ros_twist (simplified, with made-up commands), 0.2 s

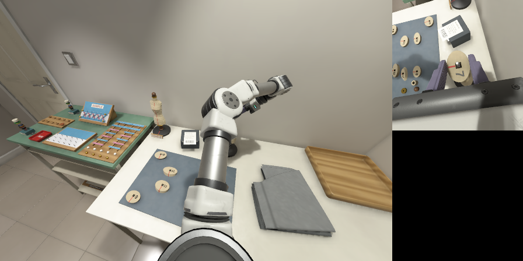R 858 -96 286, 8 71 -70, 99 -11 0, 41. Base. Head 9 40. Camera 254 13 652, 75 12 -65, 15 -99 0

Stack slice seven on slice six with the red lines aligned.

twist: {linear: {x: 0.000, y: 0.000, z: -0.133}, angular: {x: 0.00, y: 0.00, z: 0.00}}
gripper: {position: 0.031}
cmd_vel: {linear: {x: 0.000, y: 0.000}, angular: {z: 0.00}}
head: {pan: 0.00, tilt: 0.00}
